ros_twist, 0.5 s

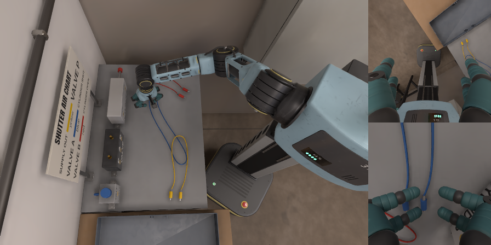R 118 -639 892, 1 -3 -100, 87 -49 2, 24, tips 19 -20 109, 19 20 109, -19 20 109, -19 -20 109. L 411 -13 1366, 0 0 -100, 0 -100 0, 112, tips 19 66 131, 19 -66 131, -19 -66 131, -19 66 131. Base. Camera 444 -291 1847, -33 -15 -93, -56 83 6

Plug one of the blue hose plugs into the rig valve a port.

right_twist: {linear: {x: -0.010, y: -0.001, z: -0.001}, angular: {x: 0.02, y: -0.01, z: -0.02}}
right_gripper: {position: 0.024}
right_thumb: {thumb_x: 0.000, thumb_y: 0.000, thumb_z: 0.000}
right_index: {index_x: 0.000, index_y: 0.000, index_z: 0.000}
right_middle: {middle_x: 0.000, middle_y: 0.000, middle_z: 0.000}
right_ring: {ring_x: 0.000, ring_y: 0.000, ring_z: 0.000}
left_twist: {linear: {x: 0.000, y: 0.000, z: 0.000}, angular: {x: 0.00, y: 0.00, z: 0.00}}
left_gripper: {position: 0.112}
left_thumb: {thumb_x: 0.000, thumb_y: 0.000, thumb_z: 0.000}
left_index: {index_x: 0.000, index_y: 0.000, index_z: 0.000}
left_middle: {middle_x: 0.000, middle_y: 0.000, middle_z: 0.000}
left_ring: {ring_x: 0.000, ring_y: 0.000, ring_z: 0.000}
cmd_vel: {linear: {x: 0.000, y: 0.000}, angular: {z: 0.000}}
